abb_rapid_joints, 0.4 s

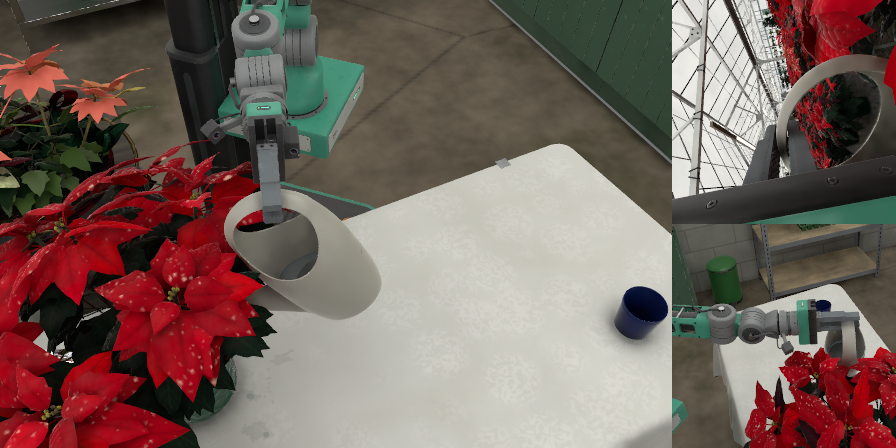R joints 73 2 25 71 -10 -8 87, 331 -688 528, 46 -89 0, -3 -1 -100, 12. Torso joints 437. Camera 600 -1176 1163, -22 60 -77, 94 34 -1
MoveAbsJ [73.2,1.9,25.0,71.3,-10.4,-7.8,86.9], vmax, fine, tool0;
g_MoveTo 11.9;
Set_torso [437.3];

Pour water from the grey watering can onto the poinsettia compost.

MoveAbsJ [73.4,1.9,24.9,71.2,-10.6,-8.2,87.9], vmax, fine, tool0;
g_MoveTo 0.4;
